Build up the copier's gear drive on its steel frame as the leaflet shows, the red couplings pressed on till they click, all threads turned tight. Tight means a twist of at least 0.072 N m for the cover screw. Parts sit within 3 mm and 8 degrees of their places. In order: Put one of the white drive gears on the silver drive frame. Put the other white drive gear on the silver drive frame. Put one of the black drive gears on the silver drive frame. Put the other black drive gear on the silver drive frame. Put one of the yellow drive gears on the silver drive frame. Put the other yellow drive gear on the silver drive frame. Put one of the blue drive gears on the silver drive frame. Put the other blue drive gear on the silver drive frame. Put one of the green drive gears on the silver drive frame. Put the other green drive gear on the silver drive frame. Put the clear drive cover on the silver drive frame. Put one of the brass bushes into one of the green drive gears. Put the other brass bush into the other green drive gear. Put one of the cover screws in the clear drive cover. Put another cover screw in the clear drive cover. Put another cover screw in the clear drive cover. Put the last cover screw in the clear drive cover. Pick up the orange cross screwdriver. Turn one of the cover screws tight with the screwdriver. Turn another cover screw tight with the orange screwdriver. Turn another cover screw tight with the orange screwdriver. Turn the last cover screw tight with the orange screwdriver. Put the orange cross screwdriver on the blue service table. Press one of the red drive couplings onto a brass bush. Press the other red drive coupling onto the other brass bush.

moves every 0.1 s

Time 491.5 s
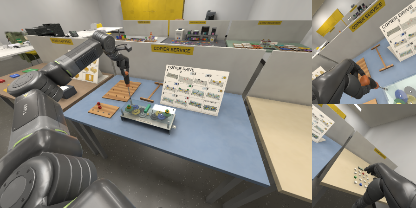C540 R636593247524591535551458575096t515488623i521606624m504606625r487607622l472604602e591587141 L448577415499600500470500405012t515474624i516439625m507455562r489457556l478458551e400550329 E537538

L500497501500502499500
L500497501500490499500e500495498
L500498500500481500500
L500498500500471500500
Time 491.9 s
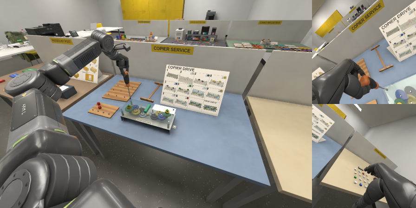C540 R636593246524591535551458575096t515488623i521606624m504606625r487607622l472604602e591587141 L448576415500600500478500402012t515474624i516439625m507455562r489457556l478458551e400549329 E537538

L499499500500459501500
L498500500500448501500
L498501499500440501500
L498501498500437500500e539485522
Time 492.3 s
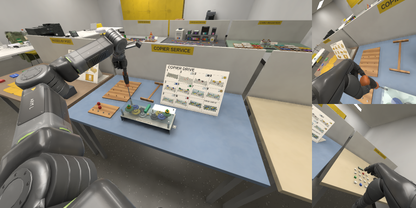C540 R636593246524591535551458575096t515488623i521606624m504606625r487607622l472604602e591587141 L447576415500600500545500411012t515474624i516439625m507455562r489457556l478458551e407546334 E537538

L499501497500437501500
L499501497499437501500
L500502498499459501500
L501502500499506500500e496500499
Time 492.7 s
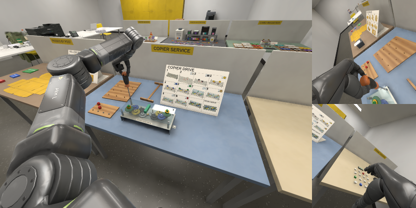C540 R636594246524591535551458575096t515488623i521606624m504606625r487607622l472604602e590587141 L446577414500600501595500468012t515474624i516439625m507455562r489457556l478458551e425542342 E537538

L500501502499544500500
L499501502499561500500
L501501501500564500500
L503501501500564499500e459515476
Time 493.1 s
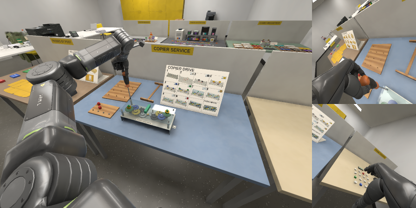C540 R636594247524591535551458575096t515488623i521606624m504606625r487607622l472604602e591587141 L447577415500600500551500414012t515474624i516439625m507455562r489457556l478458551e409546335 E537538

L504501501500563499500
L504501501500560499500
L504501501501552499500
L502501501501532499500
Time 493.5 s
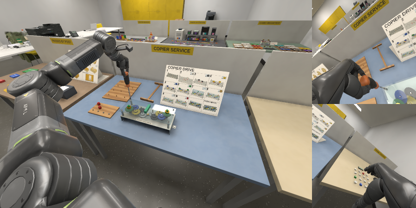C540 R636594247524591535551458575096t515488623i521606624m504606625r487607622l472604602e591587141 L448577415500600500473500404012t515474624i516439625m507455562r489457556l478458551e400550329 E537538

hold
hold
hold
L501499500500499500500
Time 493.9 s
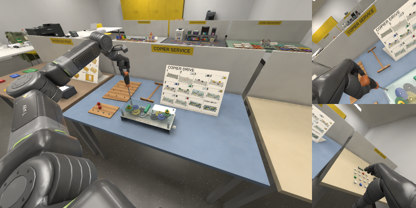C540 R636594247524591535551458575096t515488623i521606624m504606625r487607622l472604602e591587141 L448577415500600500463500407012t515474624i516439625m507455562r489457556l478458551e400550329 E537538

L500497501500496500500
L500497501500490500500
L500497501500484500500
L500498500500475500500e504495502
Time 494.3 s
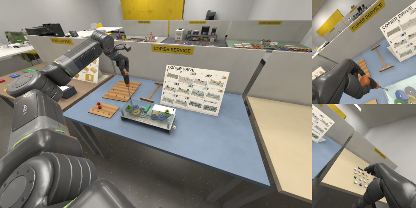C540 R636593247524591535551458575096t515488623i521606624m504606625r487607622l472604602e591587141 L448576415501600500479500402012t515474624i516439625m507455562r489457556l478458551e400550329 E537538

L499499500500465501500
L499500499500452501500
L498500499500442500500
L498500499500438500500e536483521
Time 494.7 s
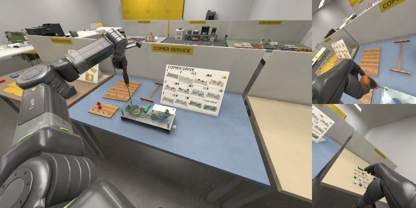C540 R636593246524591535551458575096t515488623i521606624m504606625r487607622l472604602e591587141 L447576415501600500547500411012t515474624i516439625m507455562r489457556l478458551e406546333 E537538

L498500498499437501500
L499501497499437501500
L500502497499446501500
L501502499499486501500
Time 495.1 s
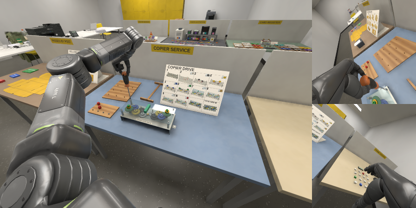C540 R636593246524591535551458575096t515488623i521606624m504606625r487607622l472604602e590587141 L446577414500600500595500469012t515474624i516439625m507455562r489457556l478458551e424541341 E537538

L501501501499531500500e473502489
L499501502500557500500
L500501501500563499500
L503501501500564499500
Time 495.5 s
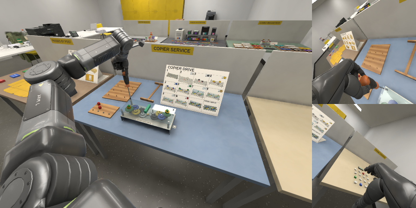C540 R636593247524591535551458575096t515488623i521606624m504606625r487607622l472604602e591587141 L447577415500600500549500413012t515474624i516439625m507455562r489457556l478458551e411544336 E537538

L504501501500563500500
L504501501500560500500
L504501501500556499500
L503499501501540499500
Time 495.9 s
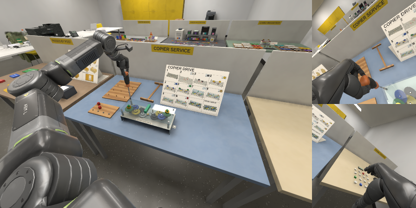C540 R636593247524591535551458575096t515488623i521606624m504606625r487607622l472604602e591587141 L448577415500600499472499404012t515474624i516439625m507455562r489457556l478458551e401549330 E537538

L501497501501517499500
L500497500501498500500
L500497500500487500500e500496498
L500498500500477500500
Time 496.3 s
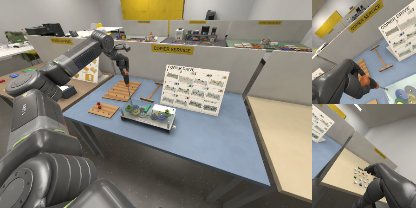C540 R636593246524591535551458575096t515488623i521606624m504606625r487607622l472604602e591587141 L448576415500600500476500403012t515474624i516439625m507455562r489457556l478458551e400549329 E537538

L500498500500468500500
L499500499500456500500
L498501499500445500500
L498501499500439501500e534485521
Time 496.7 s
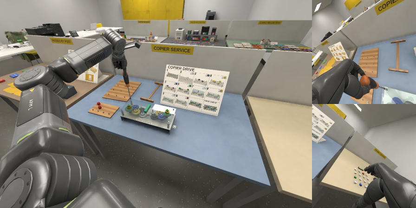C540 R636593246524591535551458575096t515488623i521606624m504606625r487607622l472604602e591587141 L447577415501600500540500408012t515474624i516439625m507455562r489457556l478458551e405547332 E537538

L498500499499437501500
L498501498499437501500e550484523
L499502497499438501500
L500501498500472501500
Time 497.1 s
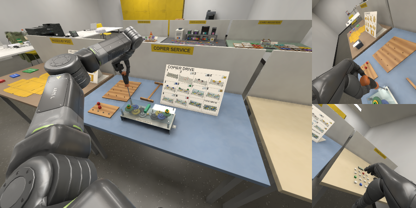C540 R636593246524591535551458575096t515488623i521606624m504606625r487607622l472604602e590587141 L446576414500600500595500469012t515474624i516439625m507455562r489457556l478458551e423541341 E537538

L501502501500519500500
L500501502499552500500e454508481
L500501501499561500500
L502501501500564500500
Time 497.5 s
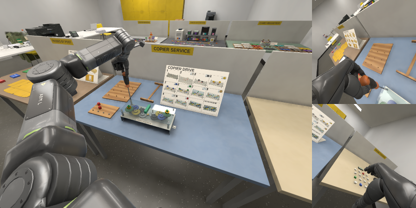C540 R636594247524591535551458575096t515488623i521606624m504606625r487607622l472604602e591587141 L447577415500600500555500416012t515474624i516439625m507455562r489457556l478458551e412544337 E537538

L504501502500564499500
L505501501500562499500
L504501501500558499500
L502500501501545499500
